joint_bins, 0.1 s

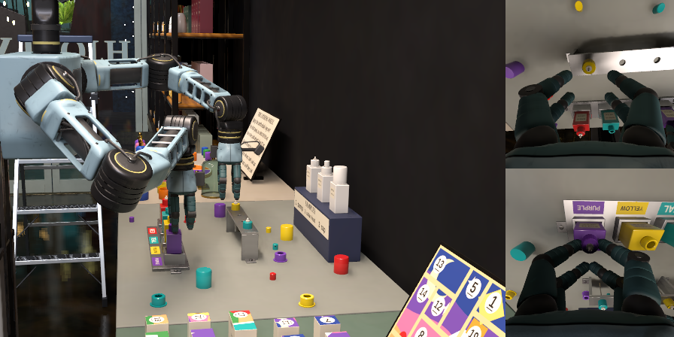R joints 42 46 -59 128 -120 102 158, 355 -141 94, 1 2 -100, -3 100 2, 18, tips 18 -17 131, 19 18 131, -19 6 127, -19 -7 127. L joints 95 24 -108 88 -84 75 -32, 496 76 120, 0 1 -100, -8 -100 -1, 48, tips 19 32 131, 19 -32 131, -19 -32 131, -19 32 131. Torso joints 795. Base. Camera 238 -1669 523, 18 97 -19, 98 -18 2

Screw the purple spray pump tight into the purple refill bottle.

132 128 124 127 130 126 97 56 128 126 128 128 130 128 128 130 128 128 126 128 128 128 128 128 128 128 128 109 128 128 128 128 128 128 128 128 128 128 128 128 128 128 128 128
